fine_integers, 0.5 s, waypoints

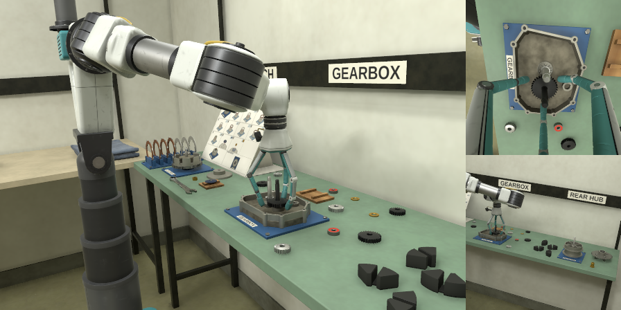R 422 -294 51, 0 0 -100, 90 -43 0, 71, tips 0 -41 199, 37 21 199, -36 21 199. Base. Camera -118 -1145 416, 43 88 -22, 89 -45 -6
42176,-29408,5080,-26568,-16732,-45,7068,0,-4146,19908,3656,2088,19909,-3586,2122,19917,0,0,0

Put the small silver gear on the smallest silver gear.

43371,-27493,13881,-25769,-17870,-395,6006,0,-3347,19908,2950,1683,19911,-2887,1722,19917,-6,20,0
